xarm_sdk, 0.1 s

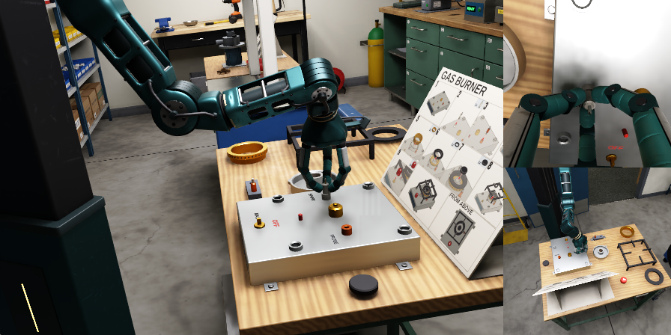R 283 -392 82, -5 0 -100, -98 -18 5, 11, tips 0 -11 152, 13 7 152, -14 8 152. Base. Camera -639 -680 523, 83 41 -37, 40 -91 -11
arm.set_servo_cartesian([282.8, -392.2, 82.2, 176.9, 0.4, -79.7])
arm.set_gripper_position(66)
arm.move_thumb(0.0, -10.9, 151.8)
arm.move_index(12.6, 7.3, 151.7)
arm.move_middle(-14.4, 8.3, 152.1)
base.move(0.0, 0.0, 0.0)

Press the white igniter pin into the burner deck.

arm.set_servo_cartesian([282.6, -388.4, 108.1, 177.6, -1.4, -79.7])
arm.set_gripper_position(65)
arm.move_thumb(0.0, -13.4, 151.4)
arm.move_index(13.1, 7.8, 151.3)
arm.move_middle(-15.4, 8.8, 151.6)
base.move(-0.1, 0.0, 0.0)
